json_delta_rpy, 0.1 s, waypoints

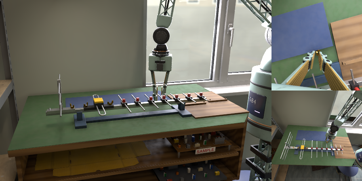R 587 -203 834, 0 0 -100, -93 37 0, 18. Base. Camera 1041 1078 1293, -23 -93 -29, -97 24 0

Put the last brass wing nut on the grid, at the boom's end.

{"arm": {"position": {"x": 0.0, "y": 0.1, "z": 0.1}, "rotation": {"roll": 0.1, "pitch": 0.0, "yaw": 0.0}, "grip": 0.00}, "base": {"forward": 0.0, "left": -0.1, "turn_left": 0.0}}
